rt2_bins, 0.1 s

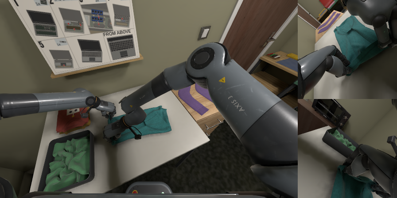R 356 199 48, -6 27 -96, -25 93 27, 0, tips 15 36 124, 24 51 125, 6 52 125, -13 48 121. L 500 242 43, -3 13 -99, -31 94 13, 0, tips 15 -37 124, 24 -50 125, 6 -50 126, -13 -47 121. Base. Head 0 49. Camera 129 0 637, 66 0 -75, 0 -100 0

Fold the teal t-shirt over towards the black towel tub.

0 127 131 125 128 128 128 255 128 128 128 128 128 128 128 128 128 128 128 128 127 131 125 128 129 128 255 128 128 128 128 128 128 128 128 128 128 128 128 128 128 128 128 128
